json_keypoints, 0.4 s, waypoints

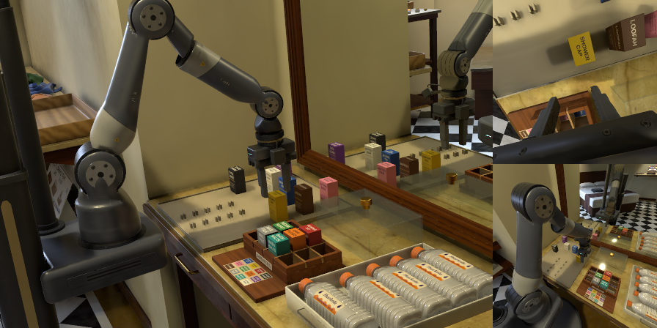R 458 -107 117, 1 -1 -100, 100 -7 1, 52. Base. Camera -308 -1479 700, 43 85 -31, 87 -48 -10
{"arm": {"points": [457.2, -106.4, 236.9, 422.7, -104.8, 116.6, 494.0, -109.9, 117.3]}, "base": [0.0, 0.0, 0.000]}

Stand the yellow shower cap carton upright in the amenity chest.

{"arm": {"points": [493.3, -48.9, 230.7, 458.2, -46.4, 110.5, 529.5, -51.5, 110.9]}}
